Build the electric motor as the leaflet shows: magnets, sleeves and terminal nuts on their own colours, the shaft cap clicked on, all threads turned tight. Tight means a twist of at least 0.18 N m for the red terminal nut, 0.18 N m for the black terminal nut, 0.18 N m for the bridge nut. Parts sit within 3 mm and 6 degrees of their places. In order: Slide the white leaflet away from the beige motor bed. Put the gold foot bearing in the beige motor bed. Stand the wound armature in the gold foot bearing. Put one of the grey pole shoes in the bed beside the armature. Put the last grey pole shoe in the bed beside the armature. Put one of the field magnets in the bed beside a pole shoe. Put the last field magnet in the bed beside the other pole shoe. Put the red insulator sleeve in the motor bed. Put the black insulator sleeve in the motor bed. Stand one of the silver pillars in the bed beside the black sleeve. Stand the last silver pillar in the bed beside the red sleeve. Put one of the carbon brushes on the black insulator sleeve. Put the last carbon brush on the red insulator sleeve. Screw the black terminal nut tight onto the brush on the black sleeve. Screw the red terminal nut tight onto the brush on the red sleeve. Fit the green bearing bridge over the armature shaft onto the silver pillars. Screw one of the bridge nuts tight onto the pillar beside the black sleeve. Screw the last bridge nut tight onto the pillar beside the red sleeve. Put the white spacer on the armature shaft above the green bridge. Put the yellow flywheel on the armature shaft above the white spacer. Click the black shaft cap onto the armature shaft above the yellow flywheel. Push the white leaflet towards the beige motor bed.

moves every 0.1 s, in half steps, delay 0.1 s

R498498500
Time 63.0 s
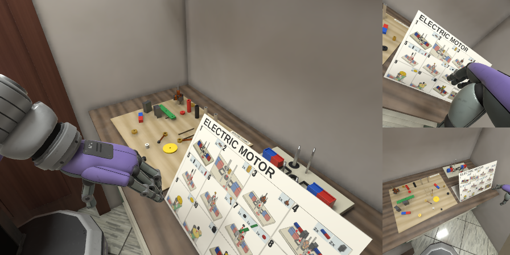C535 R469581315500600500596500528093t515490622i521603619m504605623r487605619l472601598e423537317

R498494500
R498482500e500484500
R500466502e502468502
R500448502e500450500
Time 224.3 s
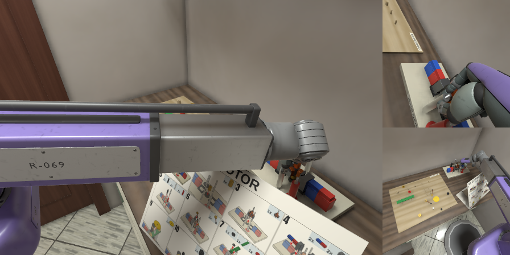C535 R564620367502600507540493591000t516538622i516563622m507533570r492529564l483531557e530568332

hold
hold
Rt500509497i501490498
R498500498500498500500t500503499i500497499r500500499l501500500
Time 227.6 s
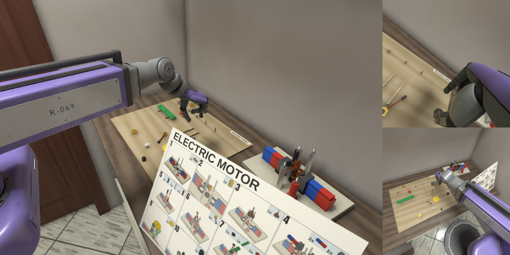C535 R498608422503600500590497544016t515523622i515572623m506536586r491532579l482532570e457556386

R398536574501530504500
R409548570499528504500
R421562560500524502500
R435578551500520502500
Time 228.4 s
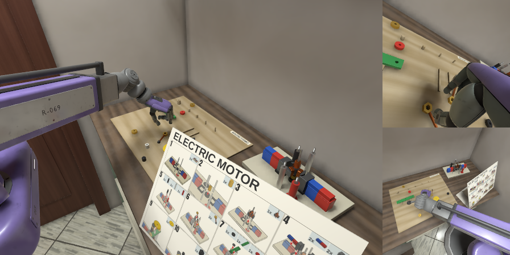C535 R468629444501600500599499515016t515523622i515572623m506536586r491532579l482532570e433573413

hold
R500498498
hold
hold
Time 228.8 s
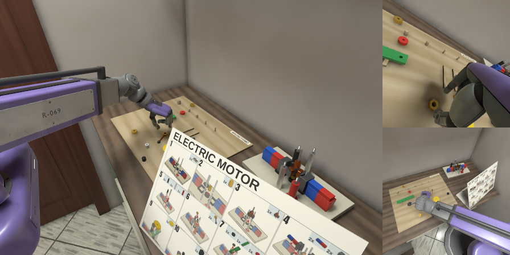C535 R468633445500600500599500515016t515523622i515572623m506536586r491532579l482532570e433576413

hold
hold
R503498496
hold
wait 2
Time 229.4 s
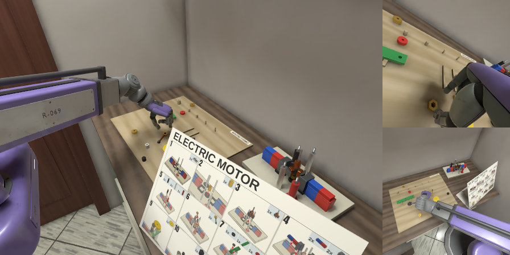C535 R468632444500600500599500515016t515523622i515572623m506536586r491532579l482532570e433576413

R500516500
R500534502t500501500i500499500
R500546502t500505500i500496500
R500540500i500496500
R500524498t500504500i500495500
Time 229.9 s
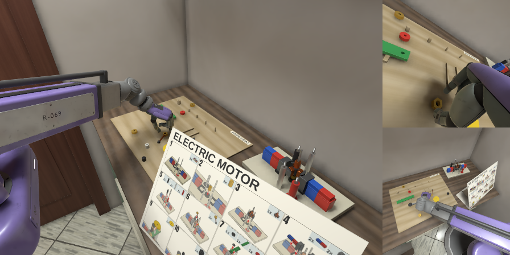C535 R468638445500600500599500515014t515524622i515571623m506536586r491532579l482532570e433581414

R500508498t500504500i501495499
Ri501495499
Rt500504500i500497500
Rt499504500i499502500
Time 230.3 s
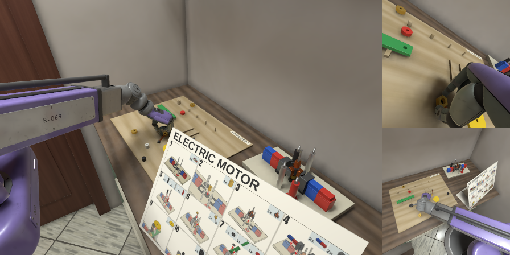C535 R468641445500600500599500515006t515530622i516564622m506536586r491532579l482532570e433583414

Rt500499500i500501500
Rt500503499r500500499
Rt501510497i501491499m500499497r500499496l501499498
Rt502516495i502485497m500498496l501499496
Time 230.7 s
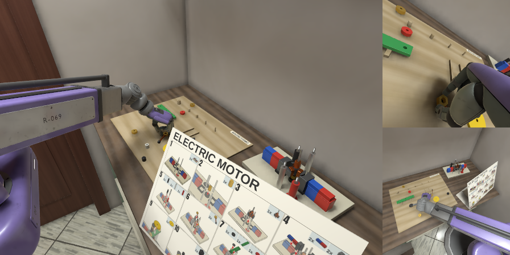C535 R468641445500600500599500515005t515531622i516565622m506536586r491532579l482532570e433583414

Rt501515494i502484496m500498496r500499496l502499496
Rt501516495i502483496m500498496r500499496l502500496
R500486498t502517494m500498496r500499496l502500496
R500462498m500499496r500499496l501499496
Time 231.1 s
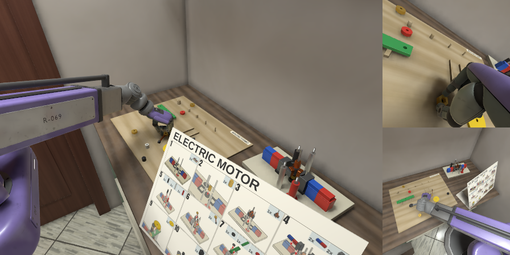C535 R468641445500600500599500515000t515534621i516563622m506534582r491530575l483531565e433583414

R507438495i502485496m500499496r500499496l500499496
R520424490i502486496m500499496r500499496l500499496
R538424481m500499496r500499496
R556428472m500499496r500499496l500501498
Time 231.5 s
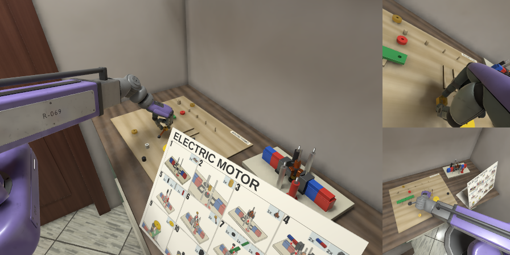C535 R470632444500600500599500515000t515533622i516562622m507533577r491529570l483530560e434575413

R572438465498500500500m500500496r500500496
R585448461
R594460457m500500497r500500496
R601468452500502500500
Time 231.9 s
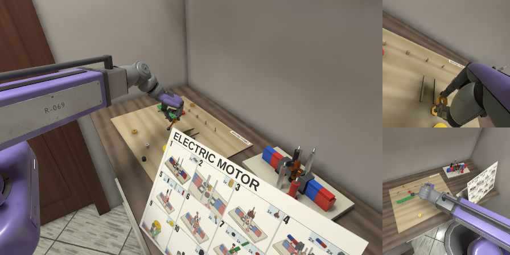C535 R482620439500600499599500515000t515533622i516562622m507532572r491529566l483531557e444565408

R606474449
R610478448498502500500
R614484447
R618488445498502500500
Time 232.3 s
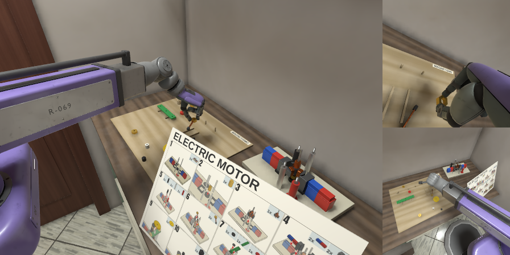C535 R502615429499600499599501514000t515533622i516562622m507532570r492528565l483531557e461561402

R623492444
R625494443498502498500
R626496439498502498500
R628498439
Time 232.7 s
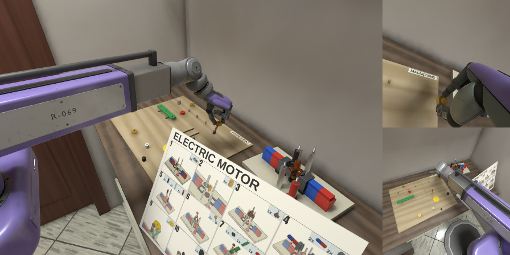C535 R525613419498600498599502513000t515533622i516562622m507532570r492528565l483531557e481560395

R628500439498502500500
R630500440
R630498440498502500500
R627498441
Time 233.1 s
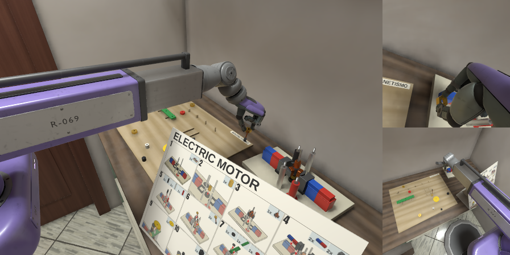C535 R550613408498600497599502512000t515533622i516562622m507532570r492528565l483531557e503560388

R625498443498502498500
R621498444498502498500
R605496451
R578496464500502500500
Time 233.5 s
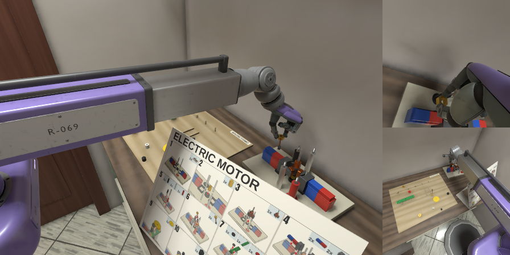C535 R574613397498600496599503511000t515533622i516562622m507532570r492528565l483531557e526560380

R547498477
R521498488
hold
hold
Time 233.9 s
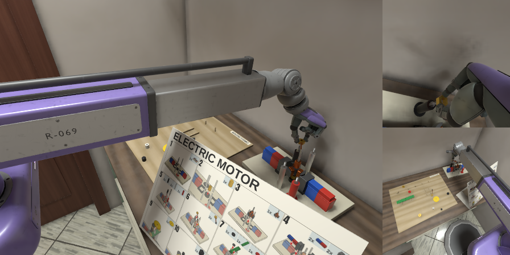C535 R585613392497600496599503510000t515533622i516562622m507532570r492528565l483531557e537560376

R498498500498500498500
hold
hold
R498504500502502500500
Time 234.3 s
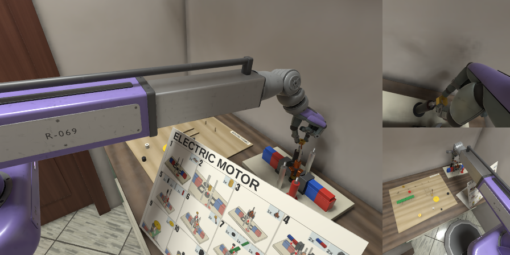C535 R585613392498600495599502510000t515533622i516562622m507532570r492528565l483531557e536560377

R498510500504502499500
R498510500
hold
R498498500502500500500
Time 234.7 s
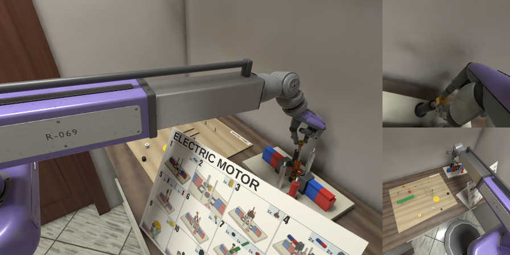C535 R585615392499600497600501510000t515533622i516562622m507532570r492528565l483531557e536562377

hold
hold
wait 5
R496500497
R498504498498498500500
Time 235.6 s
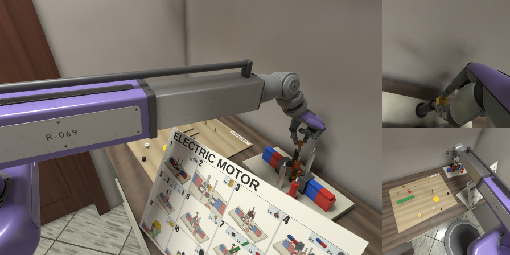C535 R585615392499600497600502510000t515533622i516562622m507532570r492528565l483531557e536562376

R498506498
R498508498498498500500
R498508498
R498510498
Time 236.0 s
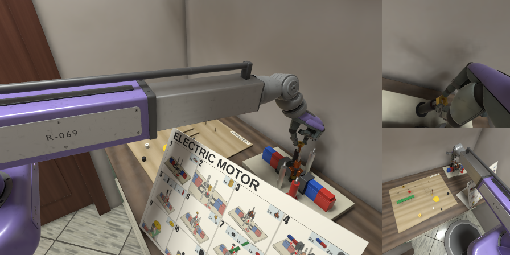C535 R585616392499600496599502511000t515533622i516562622m507532570r492528565l483531557e536563376

R498510498
R498510498
R498510498
R498510498t503519493l501500500
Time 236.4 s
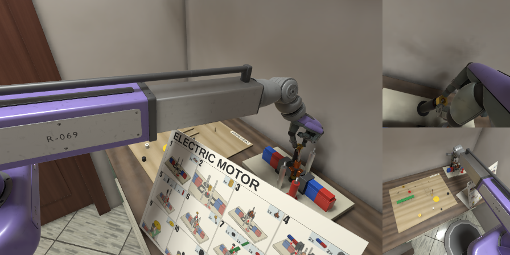C535 R585619392499600496599502511000t515533622i516562622m507532570r492528565l483531557e536565376

R498510498
R498510498
R498510498
hold
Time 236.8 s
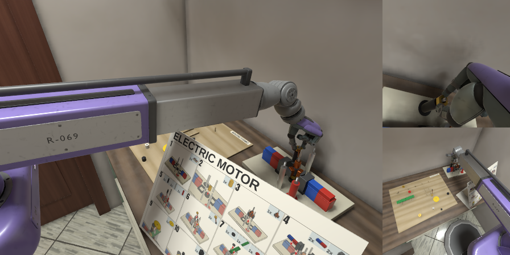C535 R585621392499600496599501511000t515533622i516562622m507532570r492528565l483531556e536567376

hold
hold
Rt501512496i501491498
Rt500503499i500498499r500500499
R498498498500498500500t500499500i500501500r500500501
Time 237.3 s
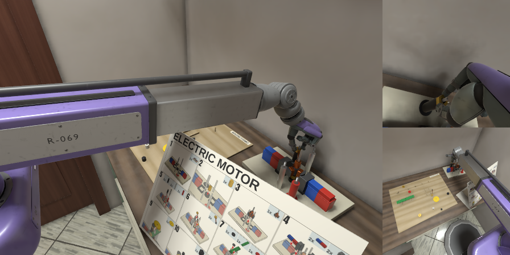C535 R585622392499600496599501511000t515533622i516563622m507532570r492528565l483531556e536568376

Rr499500500
Rt500499500r500500499
Rt500499500i500501500r500500499
Rt500496500i499503500
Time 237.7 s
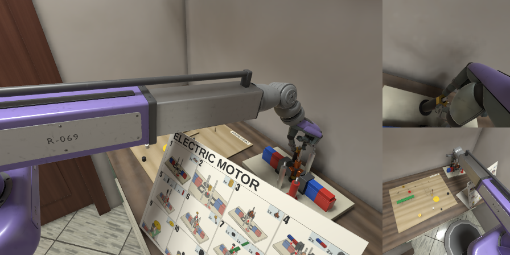C535 R585622392499600496599501512002t515531622i516565623m507532570r492528565l483531556e536568376

R498498500t500492500i499507501m500502505r500500503l500500506
Rm500501507r500501506l499500505
Rt500496500i500504500m500503511l499500509
Ri500501500m500502509r500501503l500500504
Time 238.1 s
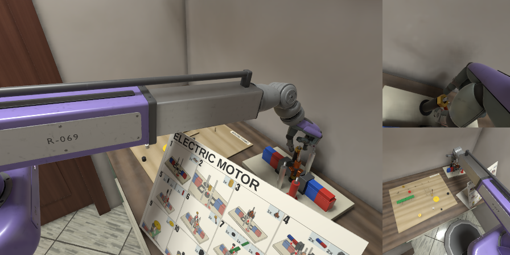C535 R585622392499600496599502512013t515524622i515571623m507533576r492529570l483531561e536568376

R498490498m500502505r500501503l500500506
R498470498m500501503r500501503l500500505
R490452500500504500500m499501503r499501503
R465450512500510500500r499501503l500501502
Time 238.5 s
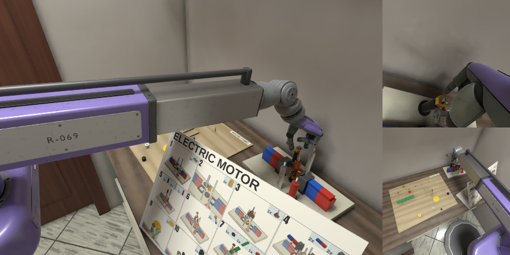C535 R585619392499600496599502511015t515524622i515571623m507535584r492530575l482531567e536567376

R436460524502518500500m500501502r500501503l500501502
R414476532502524500500m500500502r500501502
R403484536500528500500t500499500i500501500m500500501l500501502
R397488539500530500500
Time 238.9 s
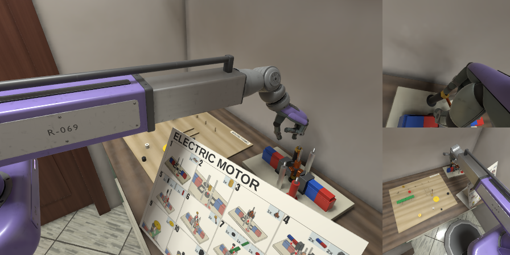C535 R573613397499600497600501499015t515524622i515571623m506536587r491531578l482532570e526560381

R390492542500532500500
R386494543500534500500
R383496545500534500500
R381496546502534500500
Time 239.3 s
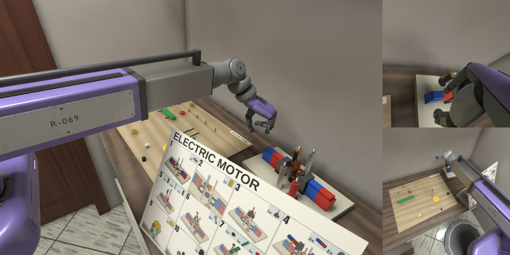C535 R552611405499600498597501478016t515523622i515572623m506536587r491532578l481532570e507559392

R377498548502536500500
R374500549500536500500
R372502549500536500500
R374506549500536500500
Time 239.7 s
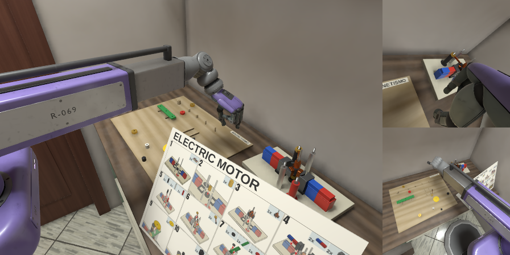C535 R528611415500600499590500456016t515523622i515572623m506536587r491532578l481532570e487559404

R379510546502536502500
R383518547502534502500
R385524545500534502500
R390534542500532500500
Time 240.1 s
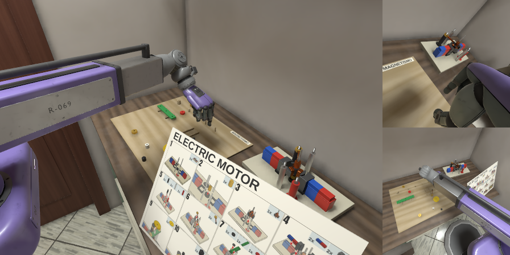C535 R506614424500600500577500436016t515523622i515572623m506536587r491532578l481532570e470561416

R401546538500530502500
R417562531500524502500
R436570524500518502500
R460566515502512502500
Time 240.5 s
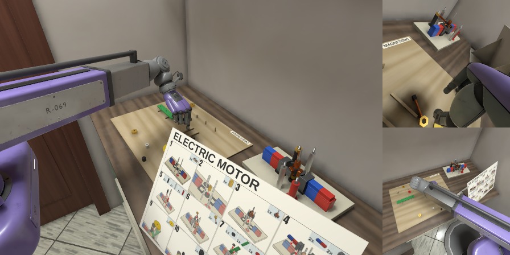C535 R488624431501600500564499423016t515523622i515572623m506536587r491532578l481532570e457568427

R480552506502506502500
R494528501
R498510500
hold
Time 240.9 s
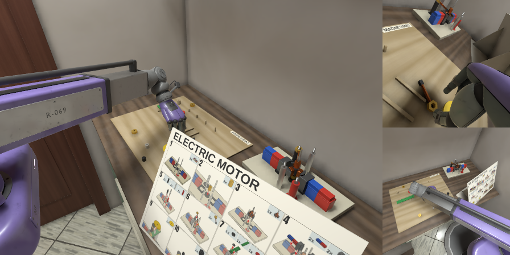C535 R484632432500600500561500421016t515523622i515572623m506536587r491532578l481532570e453577430

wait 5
R502518498
R502536500t500502500i500497500
R502546500t500506500i500493500
R500540498
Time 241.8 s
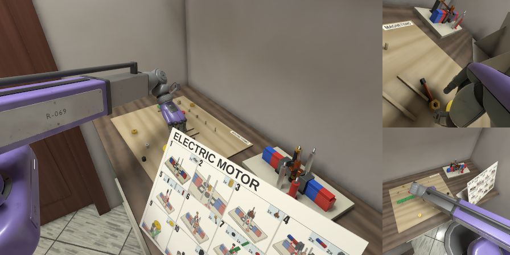C535 R484636433500600500561500421016t515523622i515572623m506536587r491532578l481532570e454580430

R500524498t500505500i501494499
Rt500504500i501495499
Rt500504500i500498500
Rt500505500i500501501
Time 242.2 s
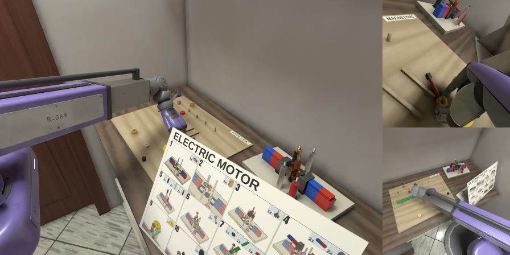C535 R484641433500600500561500421006t515529622i516563622m506536587r491532578l481532570e454584430

Rt501504498i500502500
Rt501509497i501494499m500499497r500499496l501500498
Rt501513495i502486497m500498496l502499496
Ri502485496m500498496r500499496
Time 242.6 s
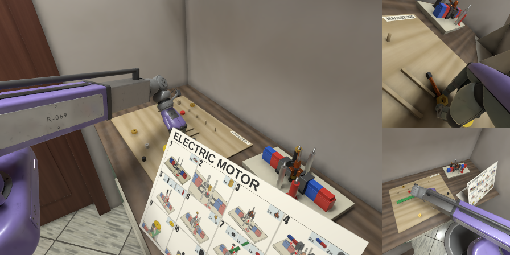C535 R484641433500600500561500421003t515533621i516565623m506536586r491531578l482532570e454584430

Rt501516495i502483495m501498496r500499496l502500496
Rm501498496r500499496l502500496
Rm500499496r500499496l501499496
R500486498m500499496r500499496l501499496
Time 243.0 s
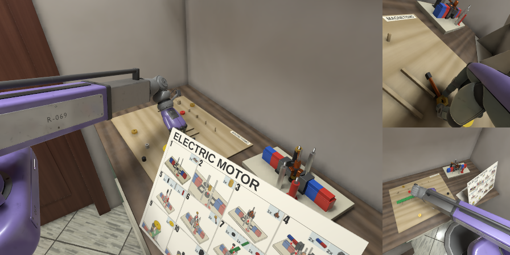C535 R484641433500600500561500421000t515533622i516562622m507533581r492530573l483531564e454584430

R500462498m500499496r500499496l500499496
R501436496500498500500m500499496r500499496
R501420496m500499496r500499496l500500498
R501410496m500499496r500500496
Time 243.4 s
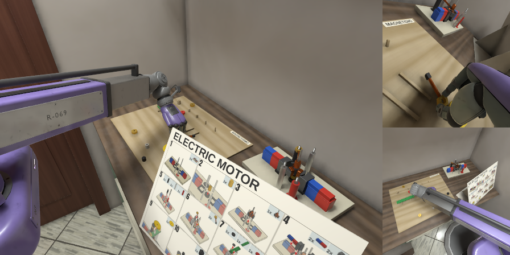C535 R484635433500600500562500421000t514533622i516562622m507532576r492529569l483530559e454579430

R503406494
R508402491500498500500m500500497r500500497l501501499
R512398488500496500500
R523398478500492500500
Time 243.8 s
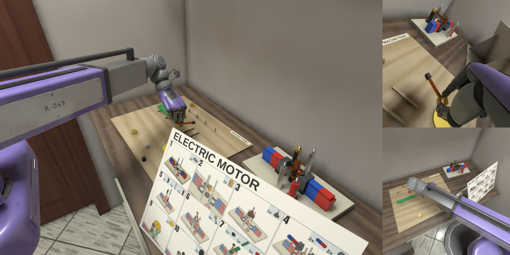C535 R485618432500600500562500422000t514533622i516562622m507531572r492529566l483530557e454565429

R540406463500486500500
R564432443500480498500
R588462423500472498500
R601488409501466496500
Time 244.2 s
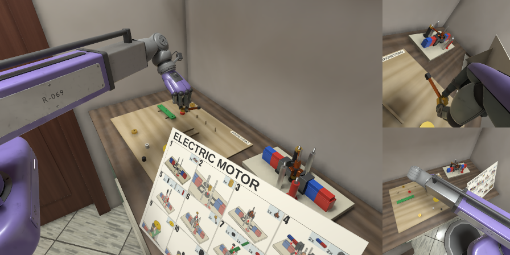C535 R492601426500600500569501427000t514533622i516562622m507532571r492528565l484531556e458550421

R608498403501462496500
R609500401501462496500
R609500401501464496500
R608500403501464496500
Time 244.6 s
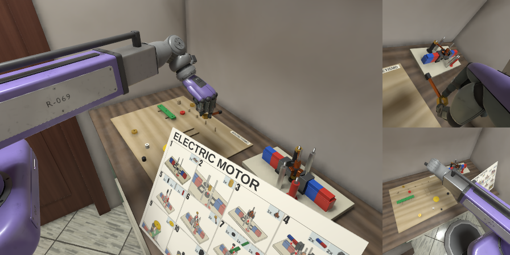C535 R512599409500600501584500445000t514533622i516562622m507532571r492528565l484531556e471549401

R608500403501464496500
R609500401501462496500
R608500403503464496500
R608500403503464496500
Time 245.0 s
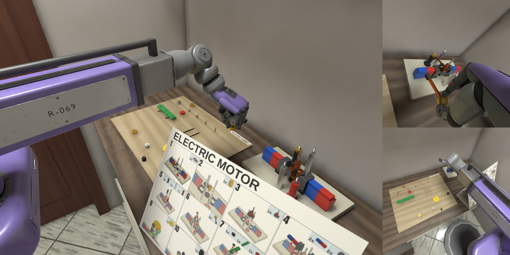C535 R533599391501600502594500467000t514533622i516562622m507532571r492528565l484531556e485549380

R610498403503464496500
R611500401501462496500
R608500403503464496500
R599518411503468496500
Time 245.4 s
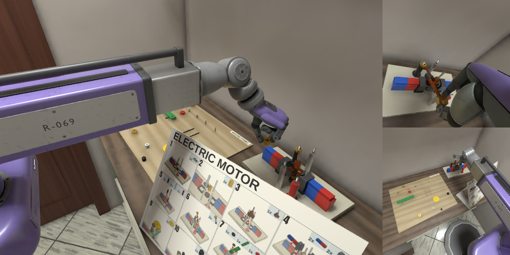C535 R553599373501600503600499491000t514533622i516562622m507532571r492528565l484531556e502549359

R581548426503474496500
R554568451501482496500
R527568475500490498500
R508550489
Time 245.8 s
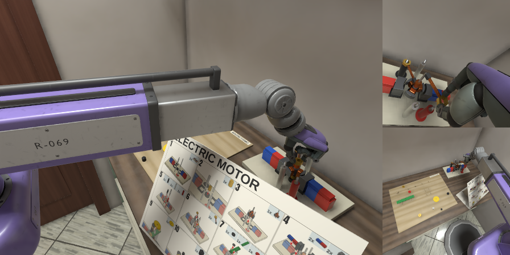C535 R569606359502600505600498509000t514533622i516562622m507532571r492528565l484531556e517556344

hold
R498506500t503517494m500501499r500500498
hold
hold
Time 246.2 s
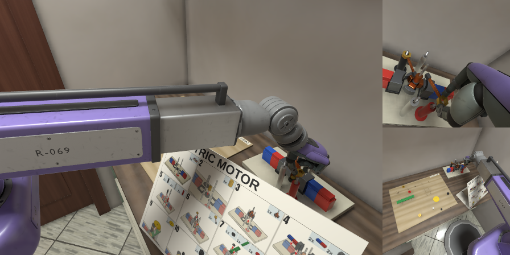C535 R570613358502600505599498510000t514533622i516562622m507532570r492528565l484531556e518561342

hold
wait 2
R498500500
hold
hold
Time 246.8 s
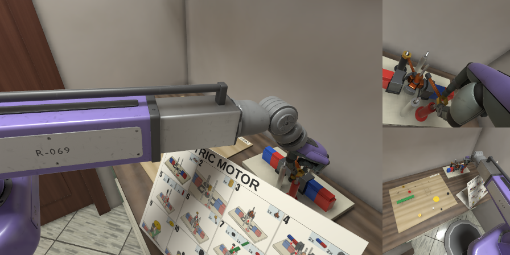C535 R570613358502600505599498510000t515533622i516562622m507533570r492528565l484531556e518561343

hold
R500506498500502502500
R500512498499502506500
R500512498499502506500
hold
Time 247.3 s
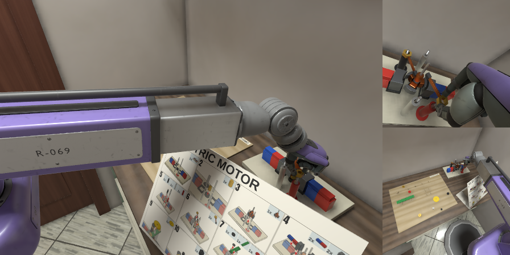C535 R570615358500600504600499509000t515533622i516563622m507533570r492528565l484531556e519562343

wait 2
R498498500
R498502500
R498506500
R498508500
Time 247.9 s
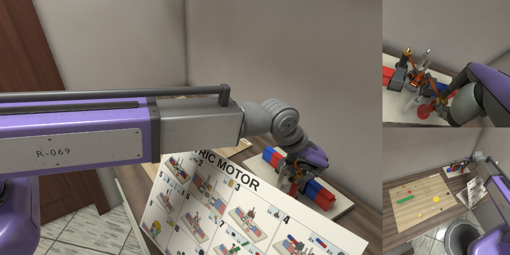C535 R570616358499600504600501509000t515533622i516563622m507533570r492528565l484531556e519563343

R498508500
R498510500
R500512498
R500512498
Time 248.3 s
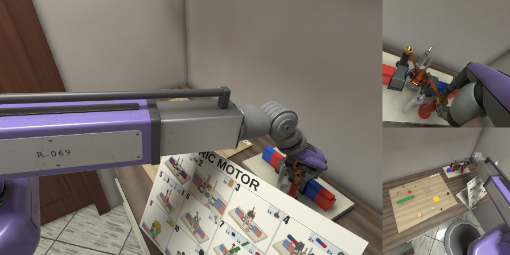C535 R570617358499600504600500509000t515533622i516563622m507533570r492528565l484531556e519564343

R498512498
R498510500
R498510500
R500510500
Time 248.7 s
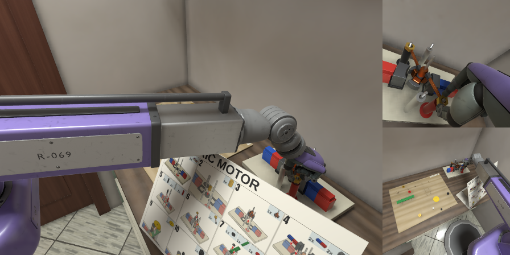C535 R570620358499600504600501509000t515533622i516563622m507533570r492528565l484531556e519566343

R498510498
hold
hold
hold
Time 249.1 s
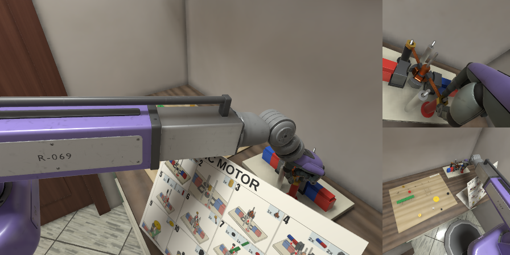C535 R570622358499600504600500509000t515533622i516563622m507533570r492528565l484531556e519568343

Rt502510497i502489498
Rt500502499i500497499r500500499
Rt500499500i500500499r500500499
Ri500501500r499500500
